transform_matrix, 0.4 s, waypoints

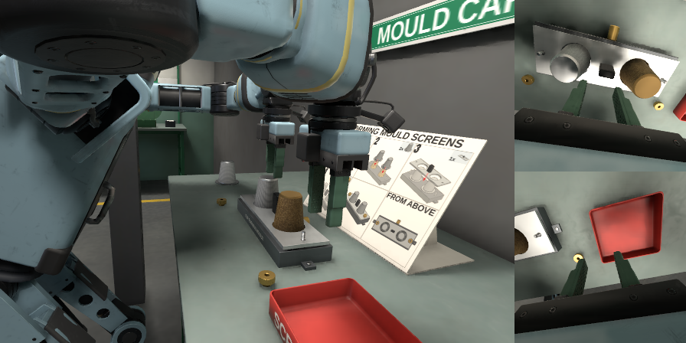R 415 -392 167, 0 0 -100, -1 -100 0, 44. L 457 -84 156, 0 1 -100, -1 -100 -1, 43. Base. Camera 187 -752 318, 31 92 -23, 95 -31 4
right matrix: 1.000 -0.012 0.002 0.415 -0.012 -1.000 0.002 -0.392 0.002 -0.002 -1.000 0.167; gripper: 0.044
left matrix: 1.000 -0.015 -0.002 0.457 -0.015 -1.000 0.007 -0.084 -0.002 -0.007 -1.000 0.156; gripper: 0.043
base: 0.000 0.000 0.000

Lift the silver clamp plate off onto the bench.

right matrix: 1.000 -0.012 0.002 0.415 -0.012 -1.000 0.000 -0.391 0.002 0.000 -1.000 0.167
left matrix: 1.000 -0.015 0.006 0.462 -0.015 -1.000 0.001 -0.095 0.006 -0.001 -1.000 0.152
